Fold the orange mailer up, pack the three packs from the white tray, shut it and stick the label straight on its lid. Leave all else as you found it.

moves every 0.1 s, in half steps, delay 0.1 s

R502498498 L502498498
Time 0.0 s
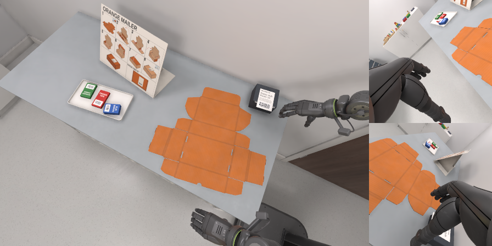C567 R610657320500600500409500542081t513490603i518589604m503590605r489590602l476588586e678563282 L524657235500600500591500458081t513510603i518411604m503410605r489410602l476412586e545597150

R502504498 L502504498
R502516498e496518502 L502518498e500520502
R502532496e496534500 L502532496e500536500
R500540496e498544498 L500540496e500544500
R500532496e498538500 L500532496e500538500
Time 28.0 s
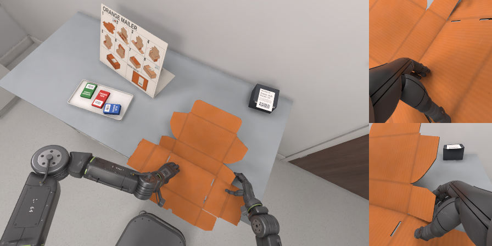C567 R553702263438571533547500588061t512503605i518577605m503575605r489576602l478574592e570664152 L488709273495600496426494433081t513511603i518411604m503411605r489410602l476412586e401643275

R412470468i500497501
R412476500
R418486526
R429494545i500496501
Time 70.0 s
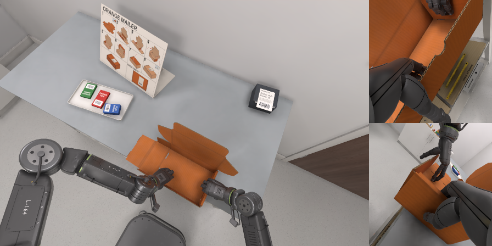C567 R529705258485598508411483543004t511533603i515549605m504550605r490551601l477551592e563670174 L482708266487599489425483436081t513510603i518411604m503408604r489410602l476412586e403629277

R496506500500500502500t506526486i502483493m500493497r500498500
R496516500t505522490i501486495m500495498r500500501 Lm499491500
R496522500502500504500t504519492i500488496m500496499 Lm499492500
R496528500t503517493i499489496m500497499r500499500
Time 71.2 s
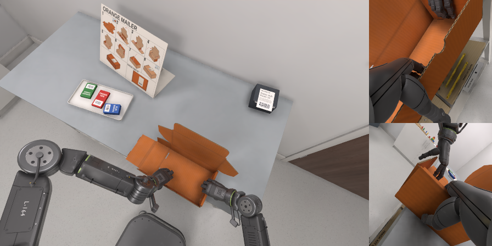C567 R529708258476596514413472541005t513529604i518547605m503547604r490549601l476551592e561673172 L481708266487599489425483436081t513510603i518411604m504406604r489410602l476412586e404630277

Lm499500502
Ri499493498l501499500 Lm498501502
Rt501515495 Lm498502502
Lm498502502
Lm498503502
Lm498504502
hold
Lm498505502
Lm498506502
R504532498
Lm498507502
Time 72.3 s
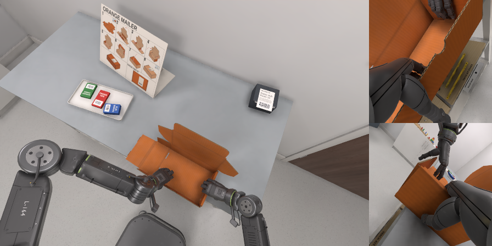C567 R529708258476596514413472541005t513529604i517547605m503547604r490549601l476552592e561673172 L481708266487599489425483436081t513510603i518411604m503408604r489410602l476412586e404630277

hold
Lm498508503
hold
Lm498508503
Lm498509503
hold
Lm499510503
R504530498499502508500t502519493i500490496
R502518498492502497500t504531485i499483493m500495498r500498499l501497499 L498512498m499511503
R502506498487504485500t506539476i499478489m500492496r500496499 L498508498
R500504496487502485500t506539475i498478488 L497508492m498512503
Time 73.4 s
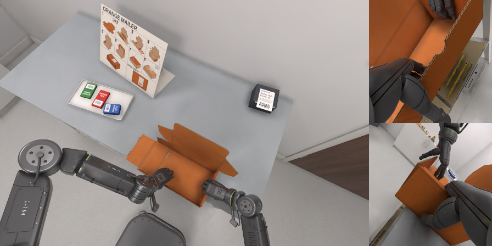C567 R529708258481597511412478542003t514531603i519547606m503547604r490548601l476551591e562672173 L482708266487599489425483436081t513510603i518411604m503409605r489410602l476412586e404630277

R499504492491500491500 L495508486494496506500
R497504490496498498500t505536477i498475487m501490495r501496499 L491508481494494504500m499511503
R497504488498496500500 L490510477494494504500
L491514481m501513503
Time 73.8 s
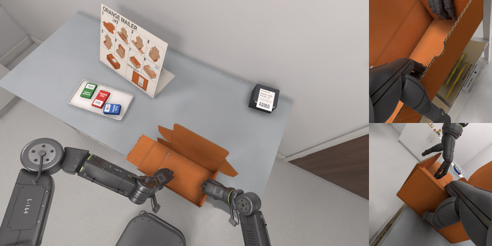C567 R529708257485599508411483542003t513533603i518549606m502548604r490549601l476550591e562671173 L482707265487598488426482435081t513510603i518411604m501408605r489410602l476412586e404630277

L493518484
Lm502514502
R500504496500500500500 Lm502515502
R500504498i498474485m502489494r500495498l499499500 L493518492
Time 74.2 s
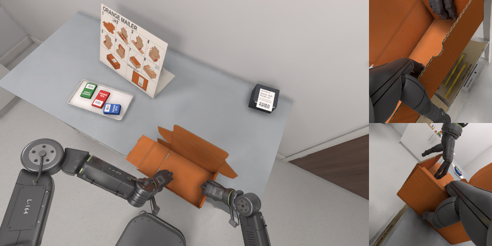C567 R529708256484598507410483541003t513533603i518549606m502548604r490548601l477550591e562671173 L481708264487599489427483434081t513510603i518411604m501409605r489410602l476412586e404630277

Lm503514502
hold
Lm503514503
Lm503515503
hold
Lm504516503
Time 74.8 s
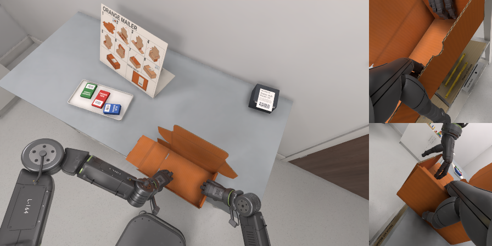C567 R529708256484598508410483541003t514533603i518549606m504548604r490548601l476549591e562671173 L481708264487599489427483434081t513510603i518411604m503409604r489410602l476412586e404630277

hold
L495516490492500507500
L495516490
Lm503517504
Lm504517504
Ri498475487l501499500
Lm504517503
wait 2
R500506498500504500500 L493508490m504518503
R498506498500508500500 L491498487
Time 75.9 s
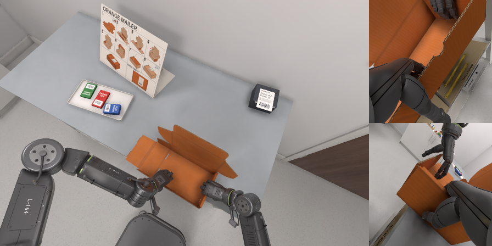C567 R529708256484598508410483541003t514533603i518549606m504548604r490548601l476549591e562671173 L481708264487599489427483433081t513510603i518411604m503410605r489410602l476412586e404630277

R500506498500500500500e502496502 L480496475
R500506498500490500500e503488512 L468494466
R500506498498488500500e503486516 L457494459m501505500
R500506498 L455492457m501495499
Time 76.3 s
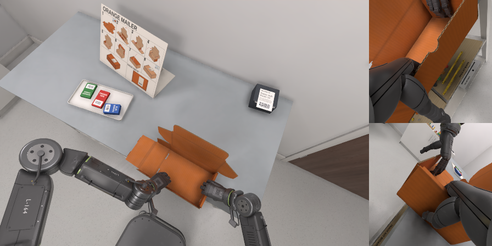C567 R529708256484598508409483539003t514533603i518549606m504548604r490548601l476549591e563670173 L477707260485598487427480434079t513510603i518411604m507427608r489410602l476412586e401630277

L468494466m499487498
Rt504535477i498475486l501498500 L483496481m499487498
R502506498500500500500 L510496505m498490498
L530496526m497495499
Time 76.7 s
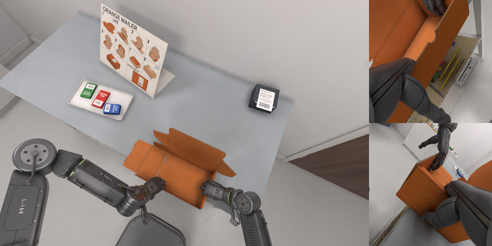C567 R529708256484599507409483537003t514533603i518548606m504548604r490548601l477549592e563669174 L474706256485598486427479434081t513510603i518411604m506412606r489410602l476412586e399630276

R502506498 L543496537
L543500539
L532512530
L521524519
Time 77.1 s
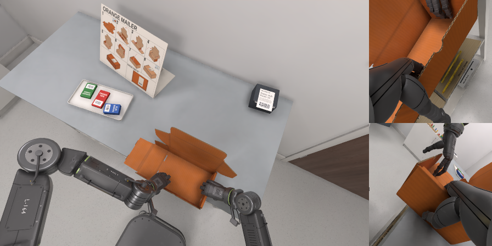C567 R529708256484598507409483537003t514533603i518549606m504548604r490548601l477548592e563669174 L480706262484598486427479435081t513510603i518411604m503410605r489410602l476412586e403629277

L511522509
L504516504
L500514500m500496500
Lm500494500
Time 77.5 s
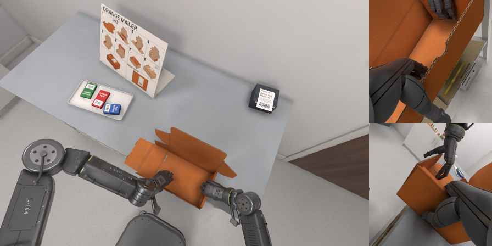C567 R529708256484598507409483537003t514533603i518549606m504548604r490548601l477548592e563669174 L482708263486598487427481434081t513510603i518411604m503415605r489410602l476412586e404631277

Lm501493500
Lm501491500
Lm501490500
Lm501489500
Lm501488500
Lm501487500
Lm501486500
Rt504535478i497476487r501494498l500498499 Lm501485499
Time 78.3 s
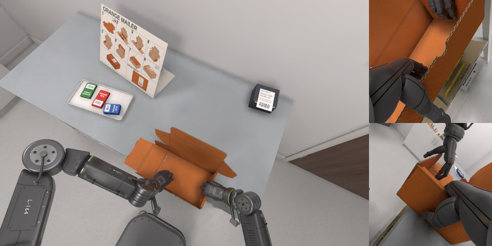C567 R529708256484599507409483537003t514533603i518549606m504548604r490548601l477548592e563669174 L482707263486598488427482434081t513510603i518411604m503415606r489410602l476412586e404631277

Lm501484499
Lm501483498
Lm501482497
Lm501481497
Rt502526486i498483492m500493496r500496498l500499500 Lm501481496
R500504498500506500500t500508497i499495498m500498499r500499500 L498518500m501480496
R500504498500508500500t500499500i499501500m500501500r500501500l500501500 L500520500m501479495
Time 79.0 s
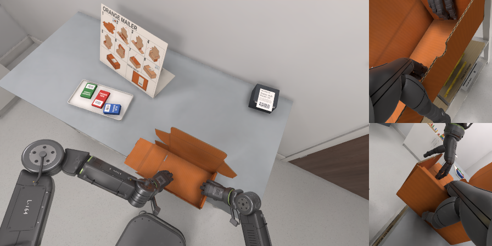C567 R529708256484599507409483538004t514532603i521549606m504548604r490547601l476548592e563669174 L481707263486598488427482434081t513510603i518411604m504415606r489410602l476412586e404631277

Rm500502500r500502500l500502500 Lm501478495
Rt500499500i500502500m500502500r500502500l500502500 Lm500477494
R502504500498502502500t500499500i500502500m500502500r500502500l500503500 Lm500476494
R502498500t500497500i500504500m500503500r500503500l500503500
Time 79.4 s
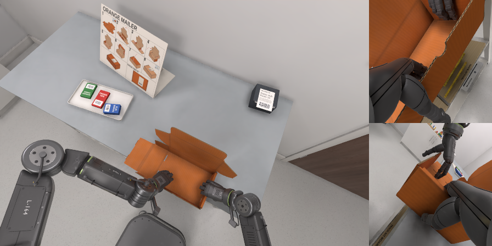C567 R529708256485599508410483540009t513529604i519551606m504551604r490550602l476551592e563669173 L482708263487598488427482434081t513510603i518411604m503413605r489410602l476412586e404631277

R506476498t500489500i499510499m500510500r500509500l500511500 Lm501477494
R510452493t500482500i499514499m500515501r500510500l500512501
R511432491r500513500l501512500e526462492 L496518498
R513426489500502500500t500492501m499506501l501509500e529454490 Lm500490497
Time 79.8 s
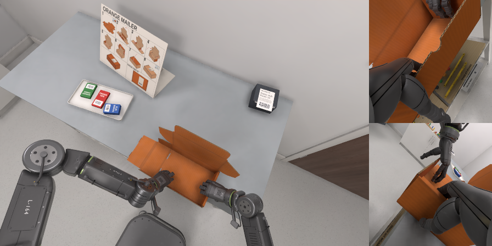C567 R530702255484598507410482541037t513515604i518564605m504564605r490560602l476563592e565667172 L482708263487598489427483434081t513510603i518411604m504397601r489410602l476412586e404632277

R517426487496510506500e529456482 Lm500496499
R521428487493522517500e526466472 Lm500499500
R527434484488540531500t500501500 Lm500501502
R535440486485556543500 Lm499504503
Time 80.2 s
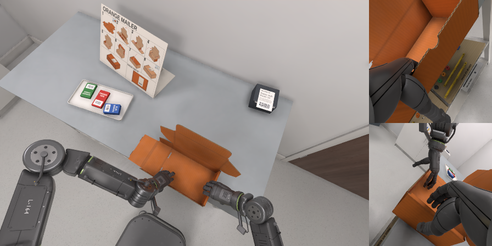C567 R533691253478597507416478549040t513513605i518566605m503565605r490566602l477568592e569661168 L482708263487599489427483434081t513511603i518411604m504395600r489410602l476412586e404632277

R543448485481568549500 Lm499507503
R549454487480572554500m500501500 Lm499511504
R551458488480574556500 Lm499514505
R551458490480574556500 Lm499515505
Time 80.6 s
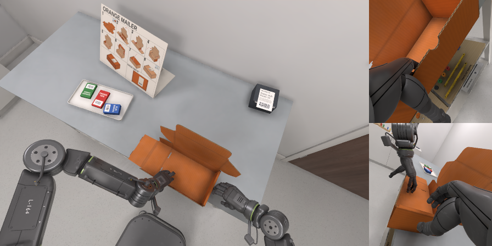C567 R539683251456589510448465578040t513513605i518566605m503566605r490566602l477568592e572659157 L482708264487599489427483434081t513510603i517412604m504397601r489410602l476412586e404632277

R549458491480576556500 Lm500517506
R550456493480574556500 Lm500520506
R550456501480574556500 Li501499500m500522506
R549460511482574555500 Lm500525506
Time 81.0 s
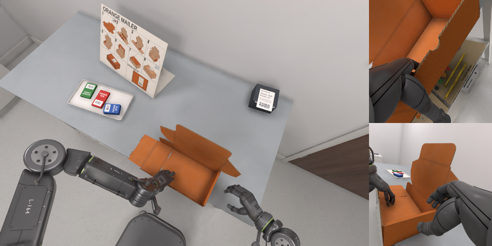C567 R547676250437575523495466594040t513513605i518566605m503566605r490566602l477568592e574655145 L482708264487599489427483434081t513510603i518411604m503398602r489410602l476412586e404632277

R546468527482574555500 Lm500527506
R541478543480576556500 Lm500529506
R534486558480576556500 Li499499500m500531505
R527490566481572551500 Lm500528504
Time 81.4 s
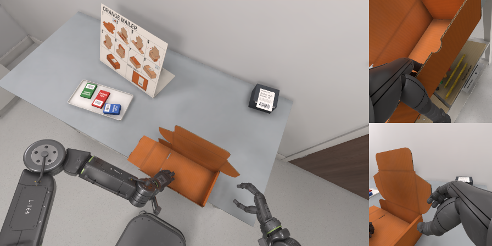C567 R554671256431558543541482589040t513513605i518566605m503566605r490566602l477568592e575650142 L483708264488599489427484434081t513510603i518411604m503406604r489410602l476412586e404632277

R511494571487558543500 Lm500526502
R497496568490544531500
R478500560495528518500
R465502546 Lm500512502
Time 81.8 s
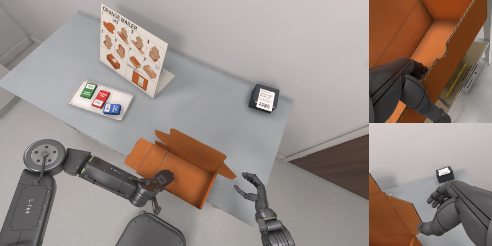C567 R555670267434547558565499576040t513513605i518566605m503566605r490566602l477568592e575652149 L482708264487598488427483434081t513510603i517411604m503423605r489410602l476412586e404632277

R456504533 Lm500506502
R451502515 L492514495m500501502
R444502480 Li501501500m500498502
R442502450 Lm500496503
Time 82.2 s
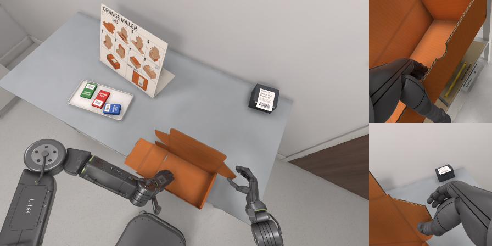C567 R548671271435547560568500574040t513513605i518566605m503566605r490566602l477568592e573657153 L482708264486598488427482434080t513510603i517410604m503425605r489410602l476412586e404631277

R458500449 Lm500493503
R474500466 Lm500490502
R489500487 Lm500489501
Lm500486500
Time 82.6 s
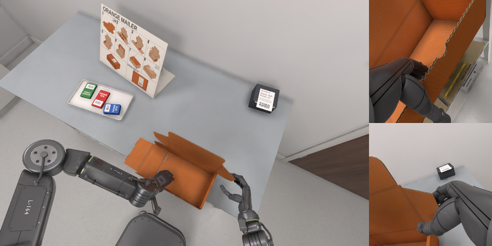C567 R543671264435547560568499573041t513513605i518566605m503566605r490566602l477568592e573658148 L482708263486598488427482434081t513510603i518411604m503423606r489410602l476412586e404631277

Ri500499501 Lm500484500
Lm500482499
Lm500480499
Ri499499500 Lm500478498
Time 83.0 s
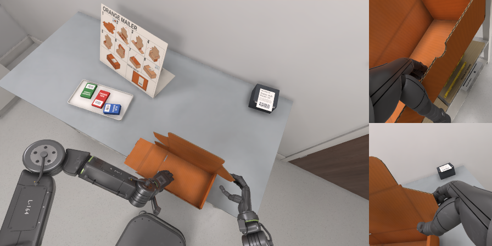C567 R543671264435547560568499574041t513513605i518566606m503566605r490566602l477568592e573658148 L482708263486598488427482434081t513510603i518411604m503422606r489410602l476412586e404631277

Lm501476497
Ri499499500 Lm501474496
R498500500 Lm501472496
Ri500498500 Lm500472495
Lm500471494
Ri501498499 Lm500470493
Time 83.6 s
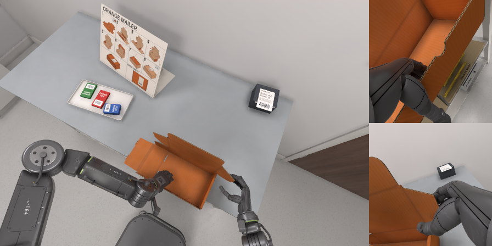C567 R543671264435547560568499574040t513513605i517566606m503566605r490566602l477568592e573658148 L481708263486598488427482434081t513510603i518411604m504420605r489410602l476412586e404631277

Lm500469493
hold
hold
R479504481
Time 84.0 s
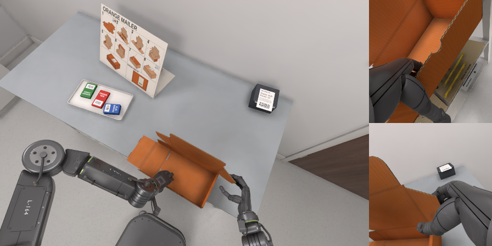C567 R543671264435547560568499573040t513513605i518565605m503566605r490566602l477568592e573658148 L482708263487598488427482434081t513510603i518411604m503405603r489410602l476412586e404631277

R459508463 Lm500484495
R441510458 Lm500489497
R434506466m500499500 Lm500494499
R431502485502504504500 Lm500497500
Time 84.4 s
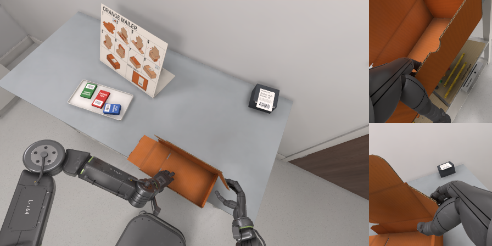C567 R536672258436547560568499573042t513513605i518568605m503567605r490566602l477568592e572660144 L482708263487598489427483434081t513510603i518411604m503397601r489410602l476412586e404632277

R432496501509510507500 Lm500500501
R434494525517522513500i501494500 Lm500503502
R437492544525532518500i501493500e419620552 Lm500505503
R446494562528536522500i501494501 Lm500508504
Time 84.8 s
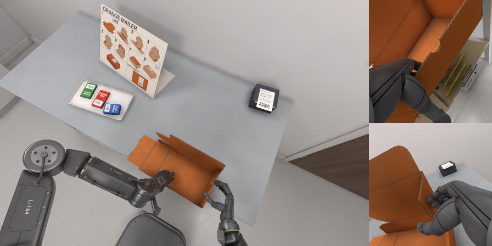C567 R526671260439539569575498567040t513513604i518566605m503566605r490566602l477568592e565673148 L482708263487599489427483434081t513510603i518411604m503397601r489410602l476412586e404632277

R456496567525534520500 Lm500510504
R471498552517526515500i500498500 Lm500513505
R486500527509512507500 Lm500515505
R511500487496494496500i500501500 Lm500517505
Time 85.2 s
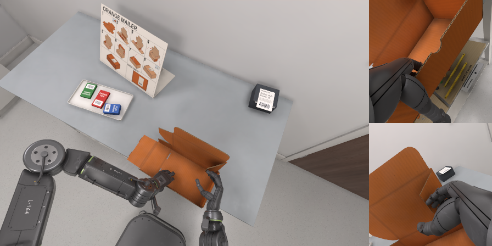C567 R521670269448526581584499555038t513513604i518561605m503566605r490566602l477568592e552687156 L482708264487599489427483434081t513510603i518411604m504399602r489410602l476412586e404632277

R535502456483474485500i500503500 Lm500519505
R562510444472460478500i500504500 Lm500521506
R578516443468454474500i499504500 Lm499523506
R576516441472454478500i499504500 Lm500525505
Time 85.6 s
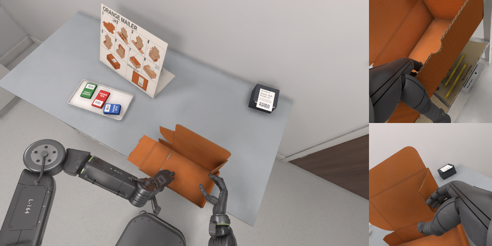C567 R528672262438540568573498568039t513513604i518564605m503566605r490566602l477568592e566671149 L483708264487599489427483434081t513510603i518411604m503400603r489410602l476412586e404632277

R562512436481454483500 Lm500526505
R545508429487456487500i500501500e548358441 Lm500527504
R539508425491458489500 Lm500529504
R512506441495458480500t499497500i500502500m500503500r500503501l500502500 Lm500528503
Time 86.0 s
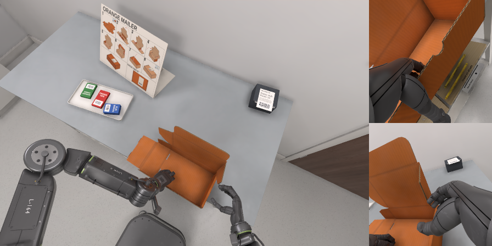C567 R536675251428551546554500584040t513513604i517566605m503566605r490566602l477568592e575649139 L483708264488599489427484434081t513510603i518411604m503408604r489410602l476412586e404631277

R464508468500452464500 Lm500525503
R414512502500444448500i500502500e506504562
R384520530502438436500t500499500 Lm500515502
R379526550501436432500 Lm501510502
